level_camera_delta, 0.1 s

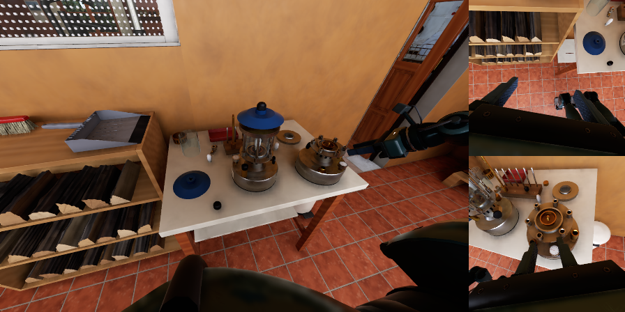R 407 321 418, -44 70 56, 78 0 62, 39. L -437 199 110, 1 91 42, 100 0 -3, 110. Base. Camera 490, 0 64 77, 100 0 0

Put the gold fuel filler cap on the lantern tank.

R470462519500500500500 L500500500 B500500500
